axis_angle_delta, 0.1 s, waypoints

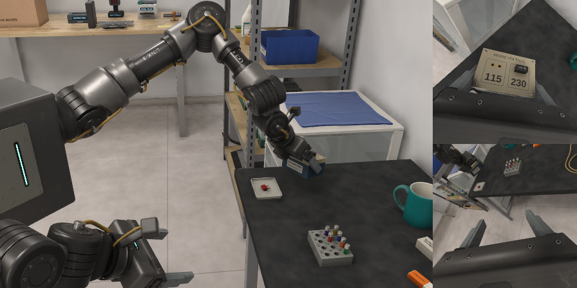R 466 155 167, 8 83 -56, 91 -29 -30, 86. L 429 723 87, 21 59 -78, 96 -27 6, 100. Camera 858 -209 665, -56 69 -46, 78 63 0

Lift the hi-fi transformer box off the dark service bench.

right position: 0.1 2.7 -1.4; rotation: 0.53 0.72 -0.45 19.3
left position: 1.3 -7.0 2.0; rotation: -0.98 -0.06 0.18 23.0; gripper: 9.0
